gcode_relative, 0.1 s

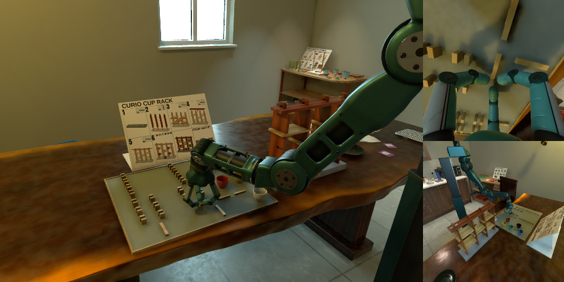R 444 -341 18, 0 0 -100, -18 98 0, 17, tips 0 -17 137, 14 8 136, -15 8 136. Base. Camera 449 479 605, -4 -92 -39, -100 4 2

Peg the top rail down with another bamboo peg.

G91 G1 X-0.1 Y0.2 Z-2.5 A0.0 B0.0 C0.0 S17.0
